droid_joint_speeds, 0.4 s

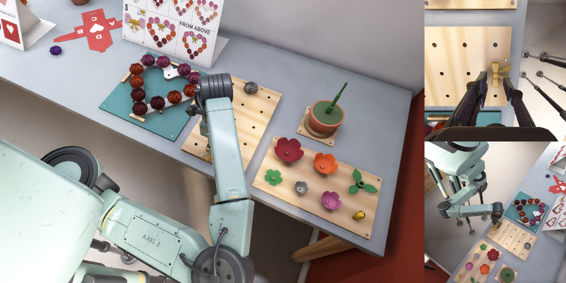R joints 96 99 -71 128 -71 99 -55, 530 -181 899, 0 0 -100, -100 0 0, 32. Torso joints 591. Base. Camera 193 -352 1590, 43 23 -87, 46 -89 -1

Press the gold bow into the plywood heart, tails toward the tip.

[0.01, -0.06, -0.09, 0.04, -0.09, -0.05, 0.00, 0.73, 0.000, 0.000, 0.000, 0.000]
